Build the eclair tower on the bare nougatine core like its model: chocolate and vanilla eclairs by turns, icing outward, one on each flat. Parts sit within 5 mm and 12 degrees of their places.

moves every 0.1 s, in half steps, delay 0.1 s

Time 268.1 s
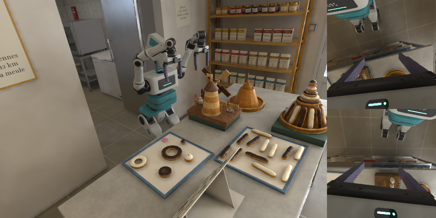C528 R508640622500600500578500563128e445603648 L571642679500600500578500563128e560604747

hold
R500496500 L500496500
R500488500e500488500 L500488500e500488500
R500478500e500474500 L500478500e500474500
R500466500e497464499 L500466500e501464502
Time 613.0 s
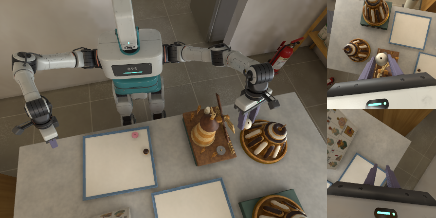C564 R382727317479597485442500582032e357679389 L595698329515596475415500448046e572680404

L609538551489500491500e581540581
L603550554486500492500
L597558555486500492500
L595566556484500491500
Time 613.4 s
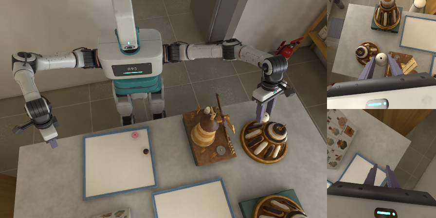C564 R382727317479597485442500582032e357679389 L618709341521591465415500448046e590692422

L591568554484500491500
L587568554484500491500
L581566551487500490500
L570558542489500491500
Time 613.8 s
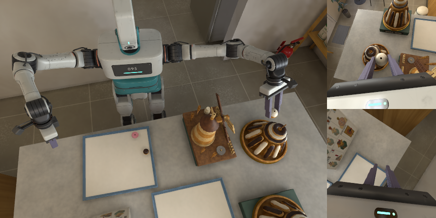C564 R382727317479597485442500582032e357679389 L638723352527585455415500448046e599711440

L557546533491500495500
L542530524495498497500
L531518515
L515508506
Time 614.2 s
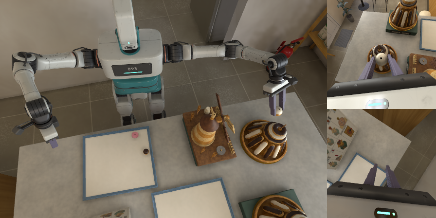C564 R382727317479597485442500582032e357679389 L648731358530582451415500447046e600718446

hold
hold
hold
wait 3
L511498485
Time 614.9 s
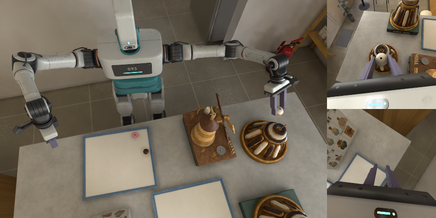C564 R382727317479597485442500582032e357679389 L648731358530582452415500447046e600718446

L521498468
L528500456
L529502452498500499500
L529500452
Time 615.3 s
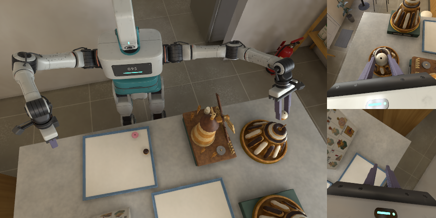C564 R382727317479597485442500582032e357679389 L653731349529582452415500448046e599712438

L527500458e490466457
L521502468e490474469
L514504480499500497500
L505508491
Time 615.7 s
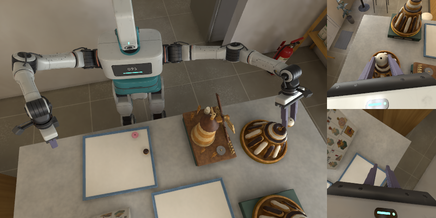C564 R382727317479597485442500582032e357679389 L658732342530582451415500448046e597706431

L501510498
L500512500
L500512500
L500512500
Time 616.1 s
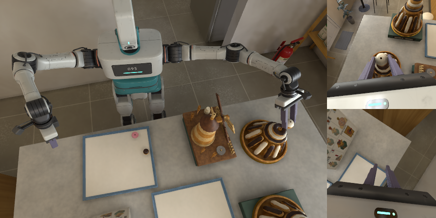C564 R382727317479597485442500582032e357679389 L658734342530582451415500448046e597708431

L499512502
L499516502
L500518500
L501522498
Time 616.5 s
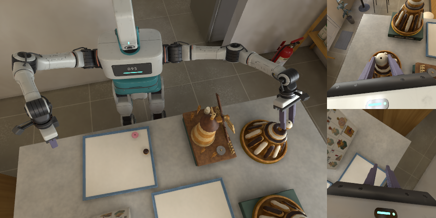C564 R382727317479597485442500582032e357679389 L658738342530582451415500448046e598709433

L500526500
L500530500
L500532500
L500528500
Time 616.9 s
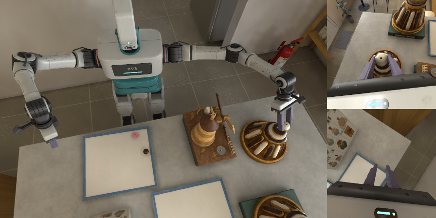C564 R382727317479597485442500582032e357679389 L658744342530582451415500448046e599712435

L500522500
L500516500
L500512500
L500508500
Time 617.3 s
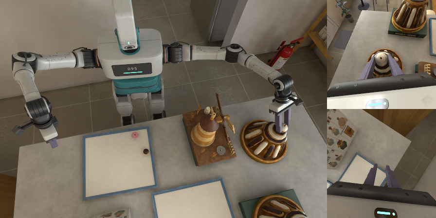C564 R382727317479597485442500582032e357679389 L658748342530582451415500448046e599714436

hold
hold
hold
L500500500500500500513
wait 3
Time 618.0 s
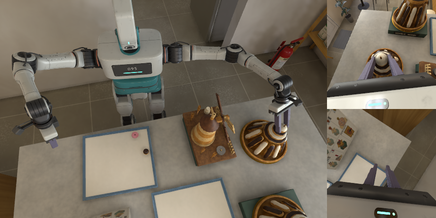C564 R382727317479597485442500582032e357679389 L658748342530582451415500448053e599714436

hold
hold
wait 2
L495484509
L487466518
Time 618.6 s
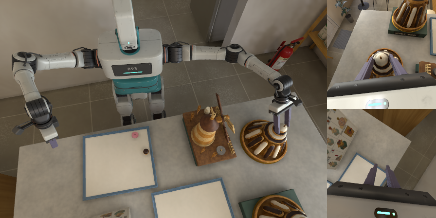C564 R382727317479597485442500582032e357679389 L658747342530582451415500448059e599714436

L479448532
L471434539500500500494
L450418536500502500500
L428410530
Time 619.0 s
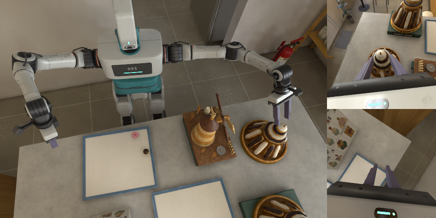C564 R382727317479597485442500582032e357679389 L651733350530581450414500448055e600715441

L410410520500504500500
L398416513500506500500
L392422508500506500500
L387428505500504500500e494468494
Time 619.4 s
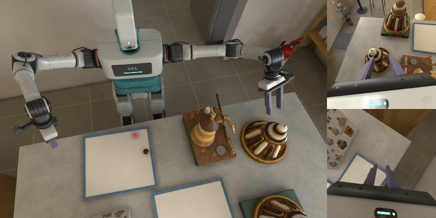C564 R382727317479597485442500582032e357679389 L630714353529581449413500451053e599712441

L383434503499504502500e492460491
L380438501499506502500e490458485
L376448499500506500500e488456477
L373458497500504500500e485454478
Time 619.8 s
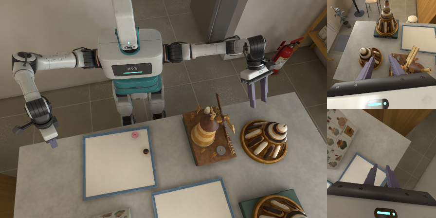C564 R382727317479597485442500582032e357679389 L604701354528580447411500454053e597703439

L369472496e483454477
L368486498501504503500e482454476
L369502496e480458475
L370516495
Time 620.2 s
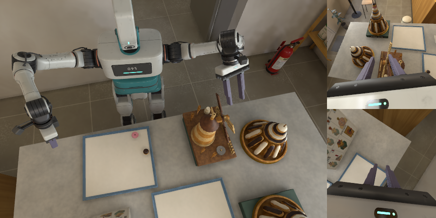C564 R382727317479597485442500582032e357679389 L576697354528580446411500455053e593694434

L370532495
L373546497502502501500
L377558497e472464464
L382566497502504504500e469464462
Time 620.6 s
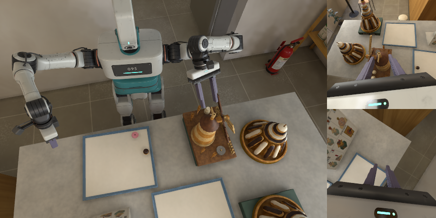C564 R382727317479597485442500582032e357679389 L549706353528579446411501455053e588685426

L386572497e464468454
L390578499e456468447
L392582500503504502500e450470442
L393584501e442472437
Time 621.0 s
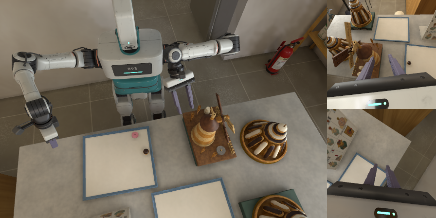C564 R382727317479597485442500582032e357679389 L526722353526580447410501457053e578678415

L398588502501504503500e433476432
L400590503501504503500e425480430
L401590504502504504500e414488428
L404592503502504501500e406498426
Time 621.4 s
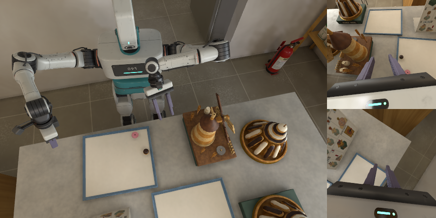C564 R382727317479597485442500582032e357679389 L504741354525581447409500458053e560673399

L406592504502506501500e398506428
L407594502
L409596501501504503500
L412598501501506503500
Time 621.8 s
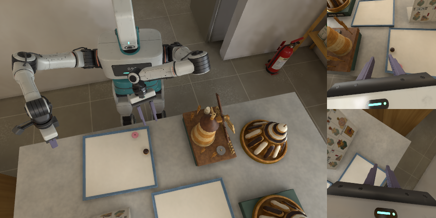C564 R382727317479597485442500582032e357679389 L484762354523581447408501461053e536677384

L415600500
L419600497501504503500
L435590493501504503500
L453576489e441546482
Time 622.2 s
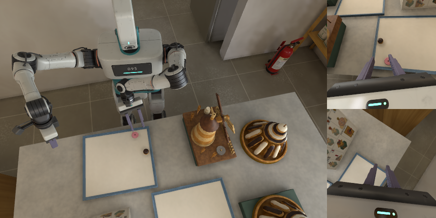C564 R382727317479597485442500582032e357679389 L467783354521582446407501464053e515689375

L473558487499504502500
L486540488
L497520494
hold
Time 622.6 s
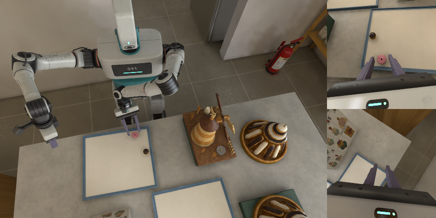C564 R382727317479597485442500582032e357679389 L463793352520582446406500465053e509695374

L500500500
hold
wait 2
L506510494
L509518489500500500496
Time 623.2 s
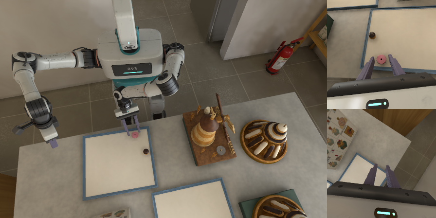C564 R382727317479597485442500582032e357679389 L463793352520582446406500465053e509695373

L508518491
L504514493
L500510496
L498508499
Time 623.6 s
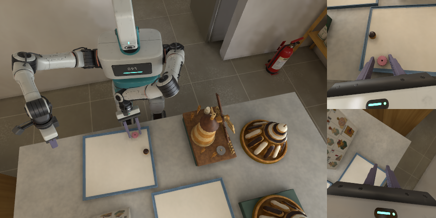C564 R382727317479597485442500582032e357679389 L464797350520582446406500465049e510697373

L500506500500500500496
hold
L500502500500500500496
hold
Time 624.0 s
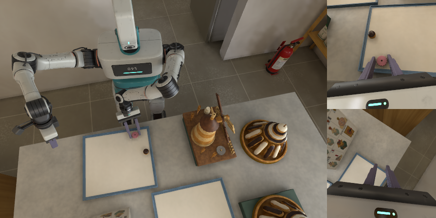C564 R382727317479597485442500582032e357679389 L464798350520582446406500465041e509698373

L500500500500500500496
hold
L500496500500500500496
L500482500
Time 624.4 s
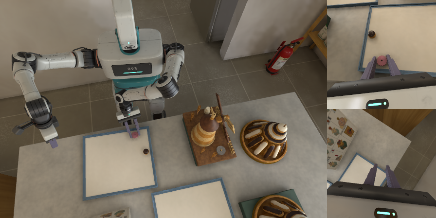C564 R382727317479597485442500582032e357679389 L464798350520582446406500465039e510698373

L502462501
L512440502
L525422505501498498500
L550406510e567436529
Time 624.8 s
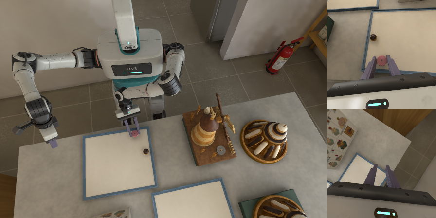C564 R382727317479597485442500582032e357679389 L466788350520582446406500465038e516690375

L570400515502496501500e591432538
L582398517502496501500e605438546
L590402517503496499500
L593406514503494499500
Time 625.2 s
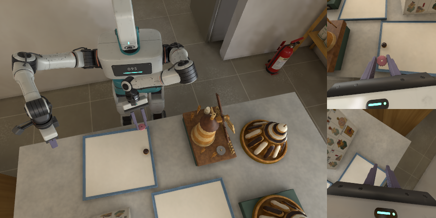C564 R382727317479597485442500582032e357679389 L481766353520582447407499463038e538677385

L594406512504494500500
L595406511504494500500
L596408509504494500500
L598410505506494501500
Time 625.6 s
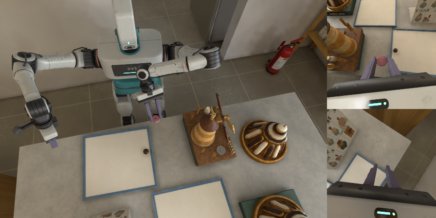C564 R382727317479597485442500582032e357679389 L502745356521584450408499460038e564675400

L599412504508492502500e579516575
L601414500509492500500e564518569
L601414496509492500500e551520557
R500500500 L603418492508492502500e540522546
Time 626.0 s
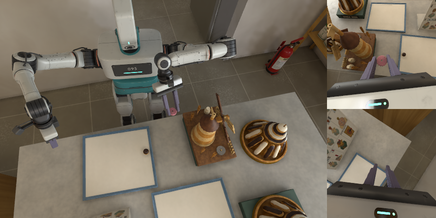C564 R382727317479597485442500582032e357679389 L523726357521587456410500456038e579679415

L606420491510492503500e532518537
L607424490510492503500e522514526
L609430486510492503500e514510520
L615438485510492503500e506498522
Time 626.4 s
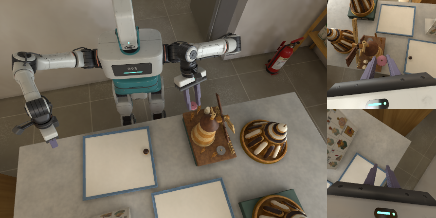C564 R382727317479597485442500582032e357679389 L546709355520591464413499451038e584683422

L620444483507492504500e502492520
L625454484503492502500e503496511
L629468484504492500500e501500505
L633486484e504506505
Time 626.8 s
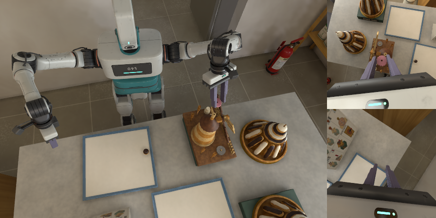C564 R382727317479597485442500582032e357679389 L572698352517594470415499447038e585682425

L635502485499496495500e512516507
L633522488494496494500e522530515
L631540492492496493500e528540520
L628552497490498490500e533550528
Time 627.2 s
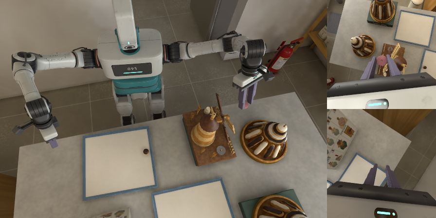C564 R382727317479597485442500582032e357679389 L600700349519593469416499445038e589688427

L623560499488500489500e534558533
L618568498485502489500
L615572501485502489500
L611574503487502490500
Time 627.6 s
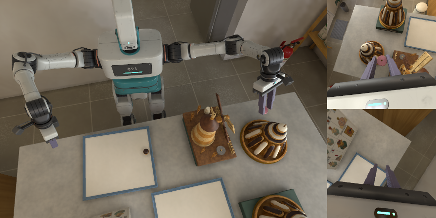C564 R382727317479597485442500582032e357679389 L626713349525588460416499446038e596701435

L604572504487502490500
L588560504489502491500
L571546504492500493500
L552530502496500495500
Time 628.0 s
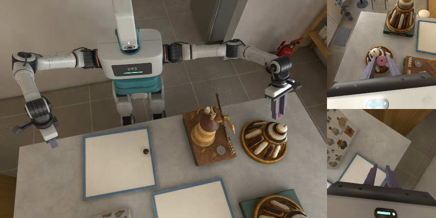C564 R382727317479597485442500582032e357679389 L647728350529583452415499448038e599711440

L535520499
L517508498
L504502500
hold
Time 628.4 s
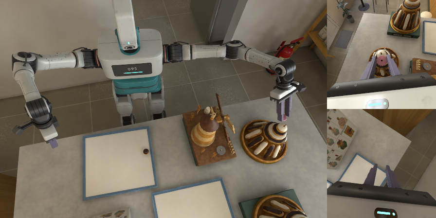C564 R382727317479597485442500582032e357679389 L653731350530582451415500448038e599712439

hold
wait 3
L508500486
L515500474
L517502466
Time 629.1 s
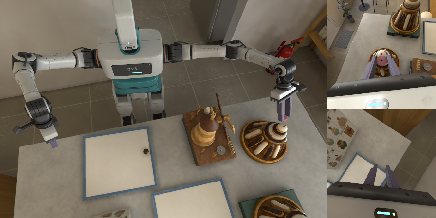C564 R382727317479597485442500582032e357679389 L655731348530582451415500448038e598709436

L519502467
L514502476
L509504484
L506508494
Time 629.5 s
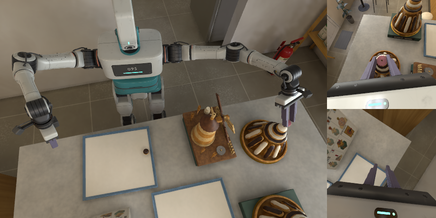C564 R382727317479597485442500582032e357679389 L658732342530582451415500448038e597706430

L501510498
L500512500
L500512500
L500514500
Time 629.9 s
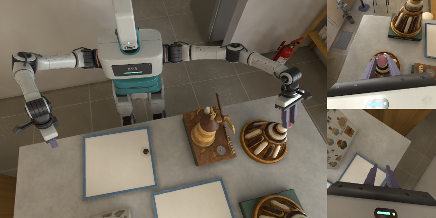C564 R382727317479597485442500582032e357679389 L658734341530582451415500448038e597707431

L500514500
L500514500
L500516500
L500514500
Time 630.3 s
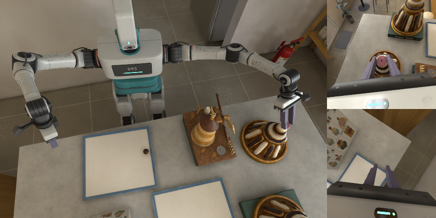C564 R382727317479597485442500582032e357679389 L658737341530582451415500448038e598709432

L500512500
hold
L500504500
hold
